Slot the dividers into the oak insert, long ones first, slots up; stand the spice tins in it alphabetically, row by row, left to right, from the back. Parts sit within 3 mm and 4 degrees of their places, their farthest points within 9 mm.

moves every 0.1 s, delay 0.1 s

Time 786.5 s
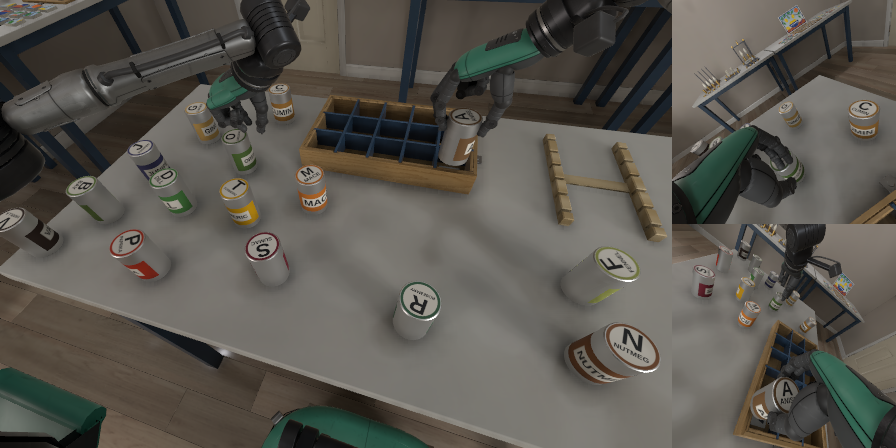C552 R549576359500600499413500549043t515517624i524574626m506575625r490543556l478542551e597535271 L452584372501599515592505460018t515470624i524437626m506437625r490460566l479461559e403542304 E517543

R504500506 L449499478496503501500
Rt500515497 L449498479496503500500
L449499479496503500500
L448499479497503501500
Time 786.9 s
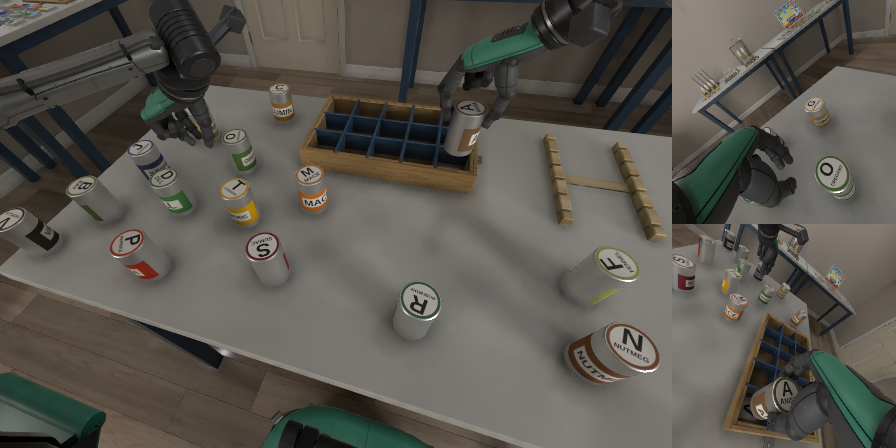C552 R551576361499600499415500552043t515517624i524574626m506575625r490543556l478542551e597535272 L430584363501600510590504456018t515470624i524437626m506437625r490460566l479461559e387539288 E517543

L449499479497503501500
L449499479496503501500
L449498480496503501500
L450499480497503501500
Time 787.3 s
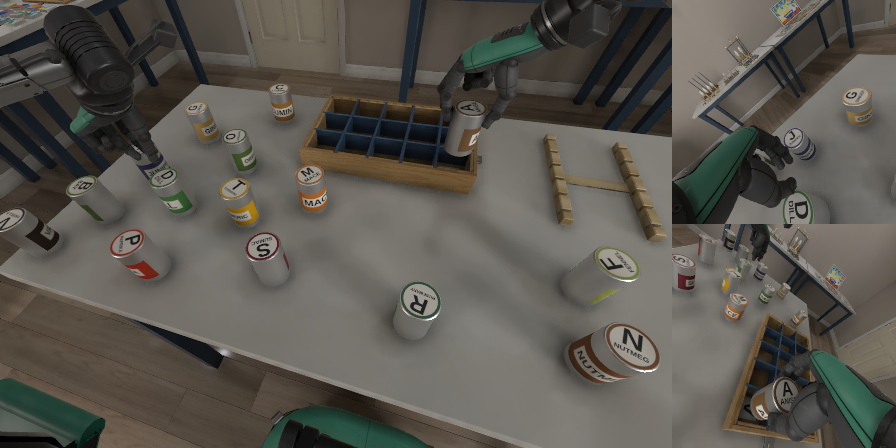C552 R551576361500600500415500552043t515517624i524574626m506575625r490543556l478542551e597535272 L408583354500600505587502452018t515470624i524437626m506437625r490460566l479461559e377534269 E517543

L451499480497503501500e490492458
L458499482497503501500
L469499487498502500500
L481499493
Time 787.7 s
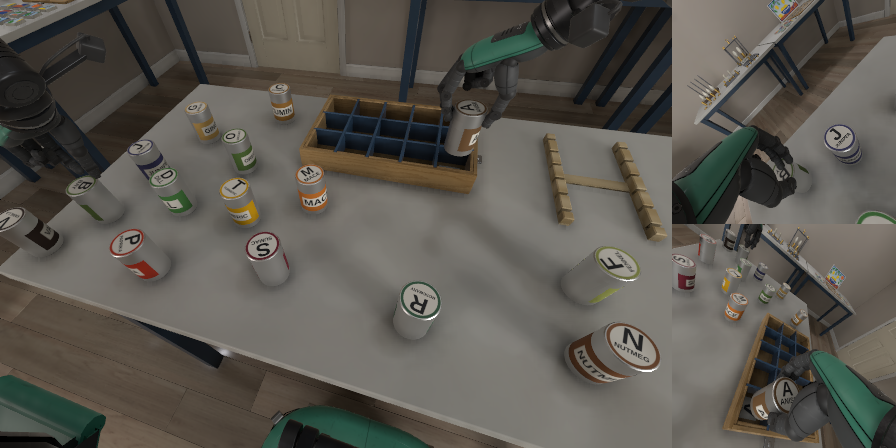C552 R551576361500600500415500552043t515517624i524574626m506575625r490543556l478542551e597535272 L389583346499600500585501447018t515470624i524437626m506437625r490460566l479461559e374531254 E517543

L492500497
hold
hold
hold
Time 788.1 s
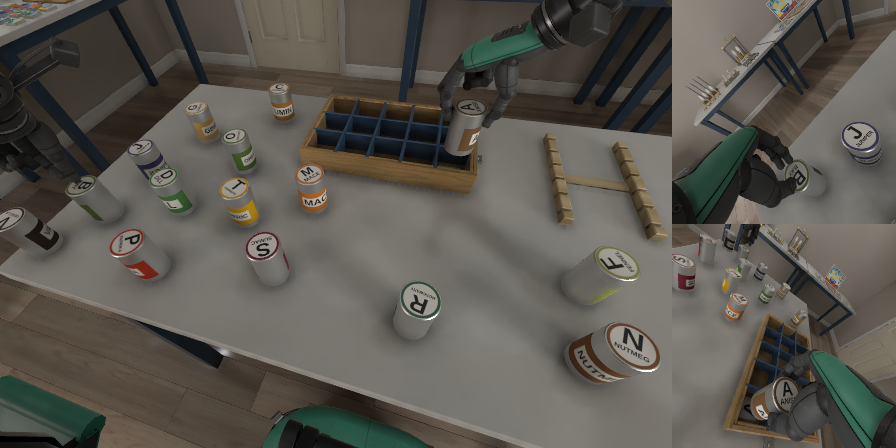C552 R551576361500600500415500552043t515517624i524574626m506575625r490543556l478542551e597535272 L386583345499600500585501447018t515470624i524437626m506437625r490460566l479461559e374530252 E517543

hold
hold
R500499499
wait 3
Lt500505500i500494500m500494500
Lt500511500i500488500m500489500
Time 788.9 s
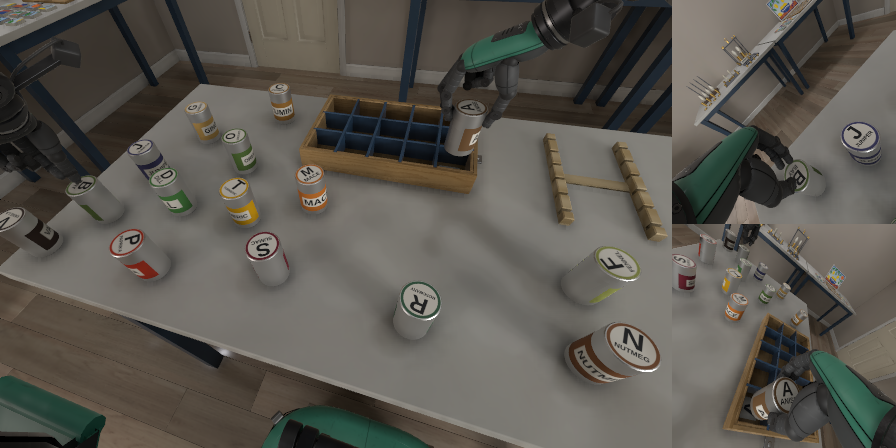C552 R551576361500600500415500552043t515517624i524574626m506575625r490543556l478542551e597535272 L386583345499600500585501447020t515470624i524436626m506436625r490460566l479461559e374530252 E517543

Lt500516500i500484500m500484500
Lt500518500i500483500m500483500
Lt500516500i500485500m500485500
hold
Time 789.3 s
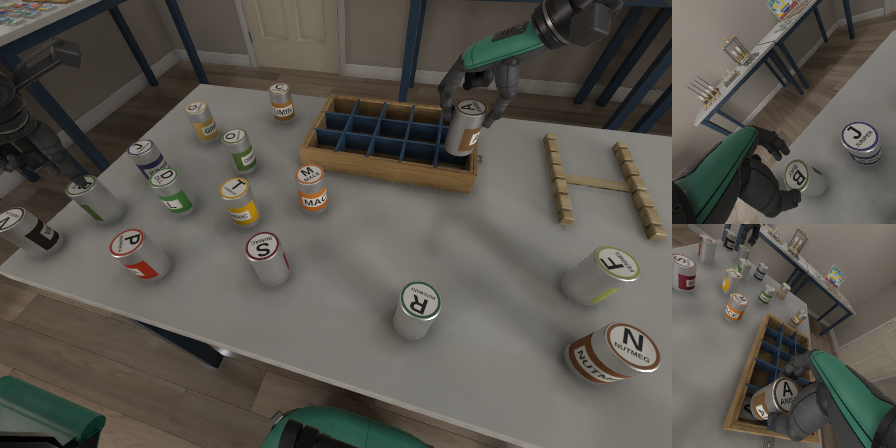C552 R551576361500600500415500552043t515517624i524574626m506575625r490543556l478542551e597535272 L386583345499600500585501447060t515490625i524416626m506416625r490460566l479461559e374530252 E517543

hold
hold
R500504500 L500503500
R500514500t502515498m500493498 L500510500
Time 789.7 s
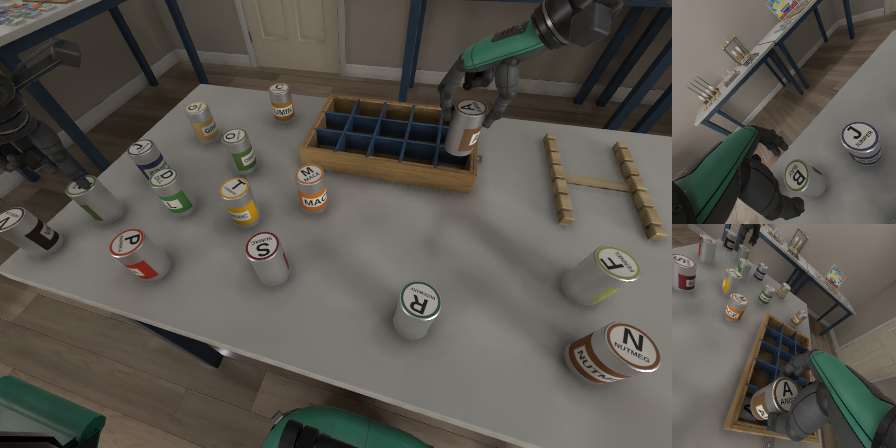C552 R551577361500600500415500552043t515517624i524574626m506575625r490543556l478542551e597535272 L386583345499600500585501447069t515495624i524411626m506412625r490460566l479461559e374530252 E517543

R500524500500500501500 L500516500
R500531500 L500520500
R501529500 L500520500
R500522499 L500516500
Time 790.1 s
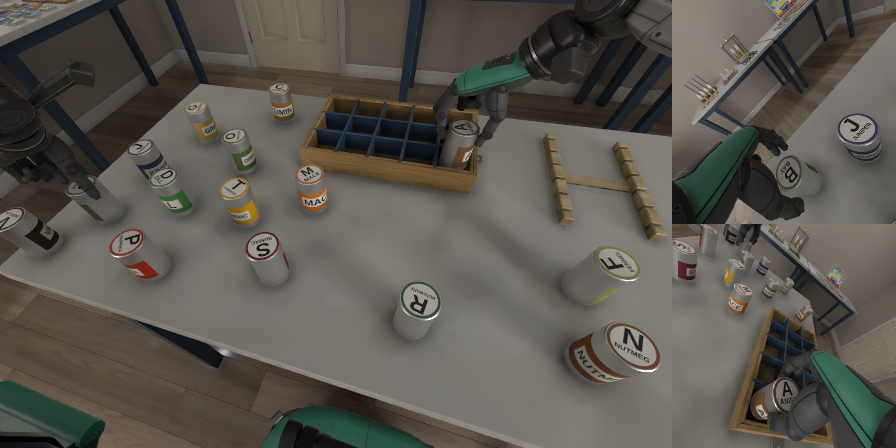C552 R551589361499600499415499552043t515517624i524574626m506575625r490543556l478542551e597541271 L386591345499600500585501447069t515495624i524411626m506412625r490460566l479461559e374530253 E517543

R500512499 L499510500
hold
R500500500 L500501499
hold
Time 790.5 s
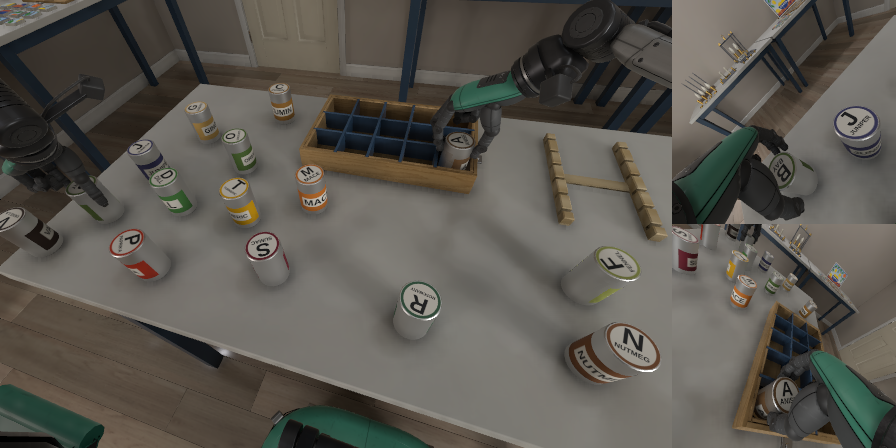C552 R551592361499600500415499552043t515517624i524574626m506575625r490543556l478542551e597543271 L385594345499600500585501447069t515495624i524411626m506412625r490460566l479461559e374530253 E517543

hold
Rt500508499i499496499m500496499 Lt500495500i500504500m500505500
Rt500499500i500499500m500499500
Ri500501500m500501500 Lt500495500i500504500m500505500
Rt500499500i500502500m500502500 L500499500t500496500i500504500m500505500
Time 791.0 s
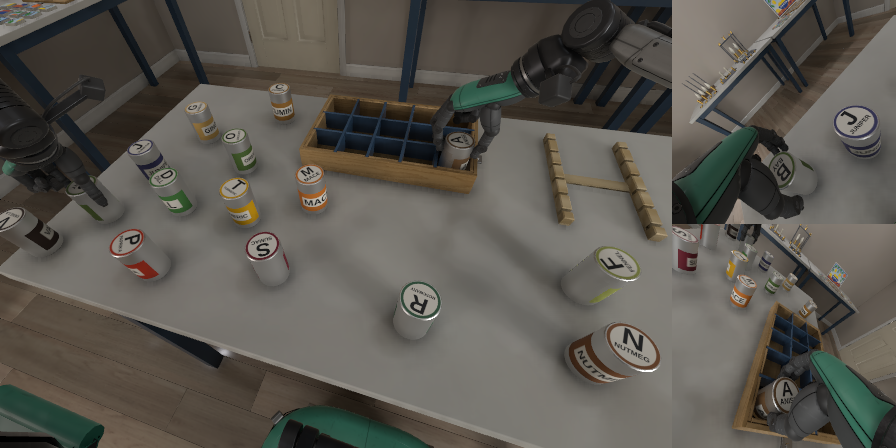C552 R551592361499600500415499552045t515515624i524574626m506576625r490543556l478542551e597543271 L386594345499600500585501447061t515491624i524415626m506416625r490460566l479461559e374530253 E517543

Rt500499500i500503500m500503500 Lt500496500i500504500m500505500
Rt500498500i500503500m500503500 Lt500496500i500505500m500505500
Rt500492500i500509500m500508500r500498504l500499503 Lt500496500i500505500m500505500
Rt500488500i500514500m500512500r500499503 Lt500496500i500505500m500505500
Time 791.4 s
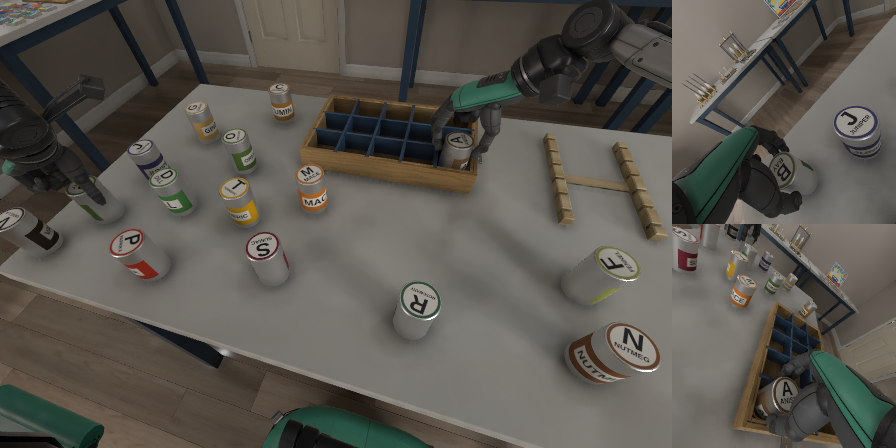C552 R551592361499600500415499552051t515513624i524578626m506579625r490543556l478541551e597543271 L385594345499600500585501447051t515487624i524420626m506422625r490460566l479461559e374530253 E517543

Rm500511500r500498507l501498506 Lt500496500i500505500m500505500
Rt500495500l500499504 Lt500501500i500506500m501500500
Rr500500504l500500503 Li500506500
Rr500500502l500500502 Lt500496499i500501499m500502499
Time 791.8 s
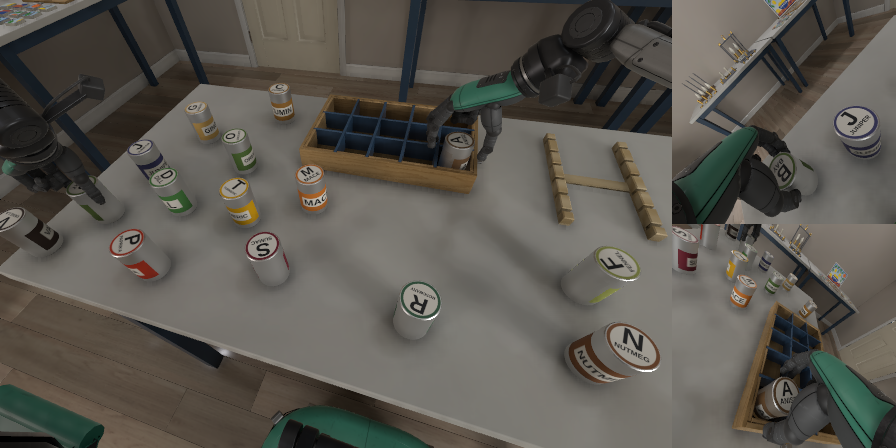C552 R551592361499600500415499552074t515502624i524591626m506591625r490541563l478539557e597543271 L385594345499600500585501447047t515486625i524426626m506424625r490460566l479461559e374530253 E517543

Rr500500502l501499502 Lt501488499i499502499m500505499r500500498l500500499
Rl501500501 Lt501482498i499505499m499507499r500500497l500500497
R500495500l501500501 L500495500t501484498i499507499m500507499
R500488500r500500501 L500486500i499508499m500509498r500500497l501500497
